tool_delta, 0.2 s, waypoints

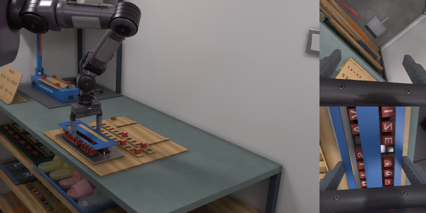R -259 609 1510, 1 100 0, -78 1 -63, 99. L -896 319 1826, 0 100 0, -99 0 13, 110. Base. Camera 683, 2 31 95, 100 -5 0

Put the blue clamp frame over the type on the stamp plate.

R500505510500500500490 L500500500 B500500500
